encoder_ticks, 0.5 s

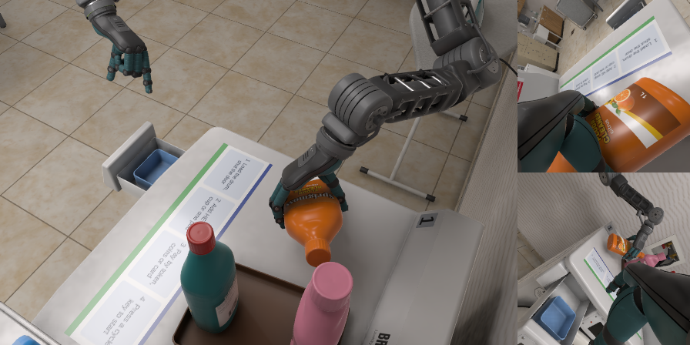R joints 38 45 -32 108 -99 70 120, 543 -162 1113, 41 9 -91, -3 100 8, 66, tips 15 -8 124, 15 102 125, 6 43 74, -10 40 66. L joints 44 45 -32 92 57 -80 -43, 621 327 1083, 19 37 -91, -51 83 23, 96, tips 17 11 123, 22 -106 124, 4 -96 125, -12 -96 122. Torso joints 466. Camera 1031 465 1742, -52 -32 -79, -51 86 0
2476,2564,1688,3281,924,2844,3411,66,15,-8,124,15,102,125,6,43,74,-10,40,66,2552,2557,1687,3092,2700,1139,1561,96,17,11,123,22,-106,124,4,-96,125,-12,-96,122,466

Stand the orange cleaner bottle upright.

2477,2562,1687,3279,923,2844,3410,65,15,-8,124,15,102,125,6,43,74,-10,41,65,2590,2541,1614,3169,2434,1081,1789,82,14,-17,126,20,-85,129,4,-85,125,-12,-91,123,466
